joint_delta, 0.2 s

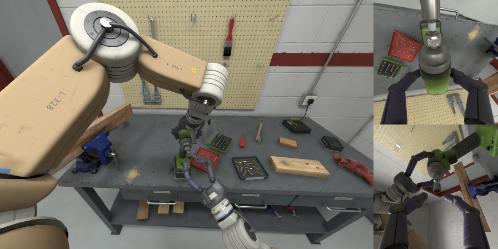R joints 57 0 -120 86 61 -10 -95, 377 167 270, 47 83 30, -36 49 -79, 34, tips 0 -25 146, 0 25 147. L joints 128 3 -130 88 -74 19 107, 480 244 276, 25 37 -89, -57 80 17, 51, tips 0 34 146, 0 -34 147. Torso joints 559. Camera 99 42 627, 74 38 -55, 45 -89 0

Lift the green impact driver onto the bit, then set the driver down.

R500516471552537490462501t500500500i500501500 L498508484474503502465485t500471491i500545480
